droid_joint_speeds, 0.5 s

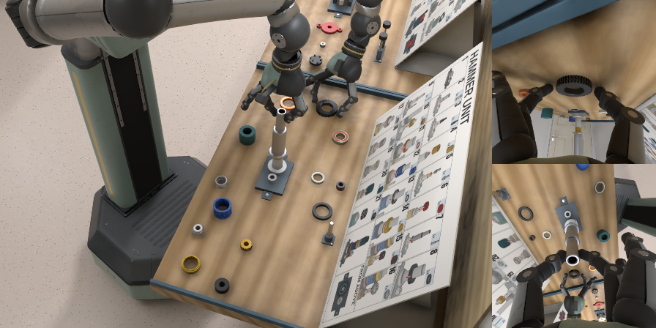R joints 120 3 -111 96 -67 30 -6, 467 47 1010, -5 0 -100, -98 -18 5, 14, tips 0 -19 144, 23 79 145, 0 13 146, -23 77 146. L joints 95 75 -124 107 -44 20 -57, 430 304 818, 1 -54 -84, 100 1 1, 66, tips 0 42 145, 23 -101 130, 0 -41 146, -23 -101 130. Torso joints 718. Camera 1014 -663 1945, -42 46 -78, 74 67 0

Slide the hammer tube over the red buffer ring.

[-0.14, -0.03, -0.10, 0.01, 0.11, -0.15, 0.04, 1.00, 0.000, 0.000, 0.000, 0.000, 0.000, 0.000, 0.000, 0.000, 0.000, 0.000, 0.000, 0.000, 0.00, 0.00, 0.00, 0.00, 0.00, 0.00, 0.00, 0.48, 0.000, 0.000, 0.000, 0.000, 0.000, 0.000, 0.000, 0.000, 0.000, 0.000, 0.000, 0.000, 0.001]
